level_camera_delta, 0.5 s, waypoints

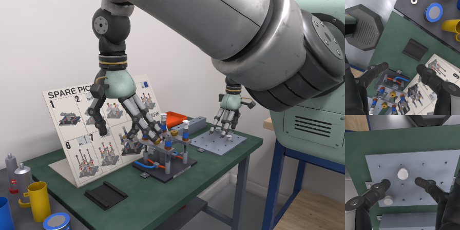R 237 397 987, 0 100 0, -64 0 -77, 43, tips 0 -31 145, 23 98 133, 0 30 146, -23 102 129. L -127 240 568, -1 100 0, -96 -1 26, 50, tips 0 35 145, 23 -99 133, 0 -33 147, -23 -96 135. Base. Camera 463, 1 33 94, 100 -2 0

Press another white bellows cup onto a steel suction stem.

R500531498500500500473t500514500i500505495m500485500r500500500 L500500500500500500501t500500500i500495495m500499500r500496496 B500500500
